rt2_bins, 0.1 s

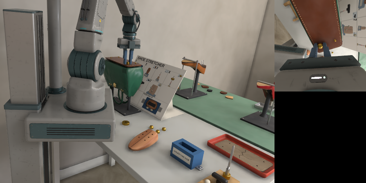R 254 360 287, 1 0 -100, 97 26 1, 19. Base. Camera 104 -886 555, 16 93 -32, 99 -14 9

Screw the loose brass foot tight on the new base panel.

0 128 128 128 128 128 128 255 128 128 128
